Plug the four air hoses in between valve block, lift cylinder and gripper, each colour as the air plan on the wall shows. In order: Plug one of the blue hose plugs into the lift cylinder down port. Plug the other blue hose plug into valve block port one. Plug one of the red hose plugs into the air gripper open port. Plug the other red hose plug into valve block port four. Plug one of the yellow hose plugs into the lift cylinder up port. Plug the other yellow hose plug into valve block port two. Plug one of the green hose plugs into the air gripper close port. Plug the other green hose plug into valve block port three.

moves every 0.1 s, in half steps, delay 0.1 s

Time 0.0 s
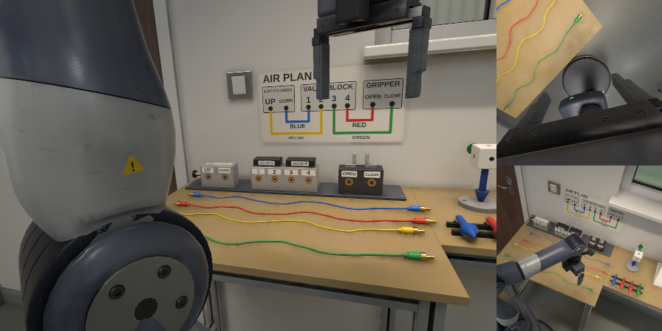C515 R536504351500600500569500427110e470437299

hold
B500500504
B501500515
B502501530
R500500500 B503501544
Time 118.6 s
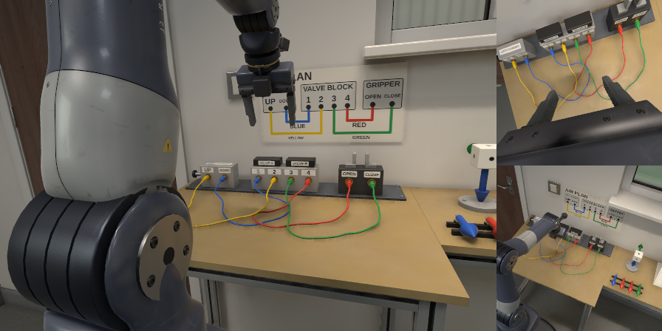C515 R512519420513591539595500469081e474438324

hold
hold
hold
hold
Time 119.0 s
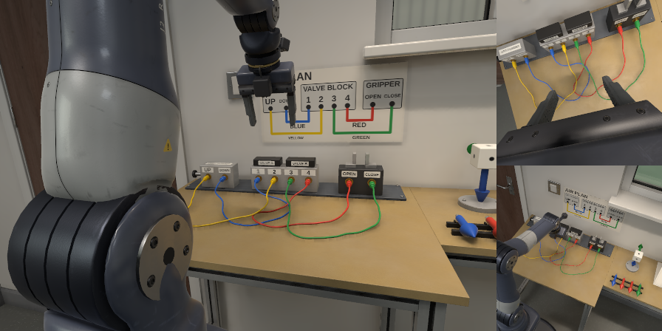C515 R513519420513591539595500469081e474438324

hold
hold
hold
hold
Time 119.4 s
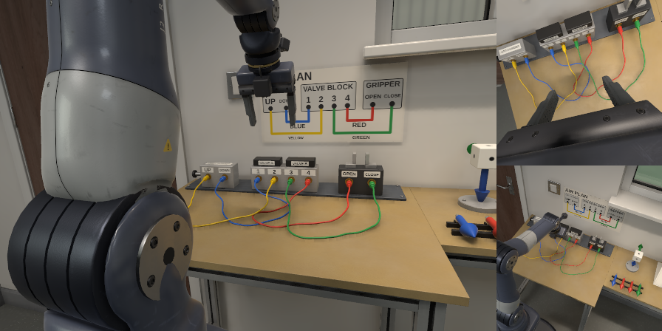C515 R513519420513591539595500469081e474438324

done
